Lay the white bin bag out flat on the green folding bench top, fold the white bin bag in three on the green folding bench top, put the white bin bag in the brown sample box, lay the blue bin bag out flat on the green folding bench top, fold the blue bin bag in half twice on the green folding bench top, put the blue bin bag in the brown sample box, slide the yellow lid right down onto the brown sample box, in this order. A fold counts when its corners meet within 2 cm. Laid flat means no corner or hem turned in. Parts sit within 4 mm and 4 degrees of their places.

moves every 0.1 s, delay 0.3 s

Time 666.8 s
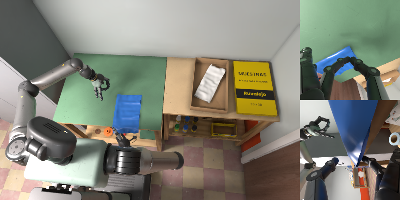C565 R422839351442500581500600500059t500461645i523603629m500537647r477602629e518789292 L410805422533594504553479582000t500508645i523406636m500494647r477408637e325731380

R502501496 L492502493491484495500
R503501495 L495502492491485496500t500497498
R504500493 L496501492490485497500
R504500492 L497501492489485497500
R505500492 L497502491489485497500t500498499m500504498
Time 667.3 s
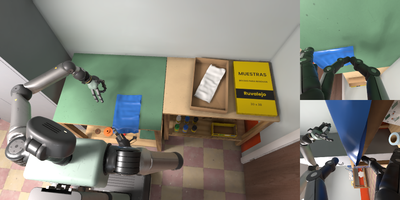C565 R422840351442500581500600500059t500461645i523603629m500537647r477602629e518789292 L405806418541591501527487596000t500508645i523409638m500494647r477409638e315733376

R505500493 L497503491490486497500
R504500492500499500500 L497502491489485497500
R504500492 L497502491489485497500m500504498
R505500492 L497502492489485497500
R505499493 L497502492490486497500
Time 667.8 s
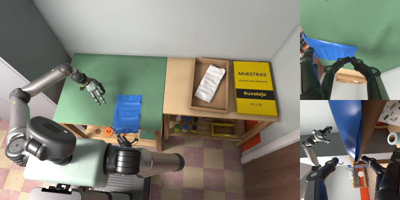C565 R425840347442500581500600500059t500461645i523603629m500537647r477602629e519788290 L403808414547588496495508600000t500509645i523409638m500495647r477409638e311738373

R504499493 L497502491490486497500
R504500492 L497502491490485497500
R505500492 L497502491489485497500
R505500492 L497502491489485497500
R504500492 L497502491489485497500
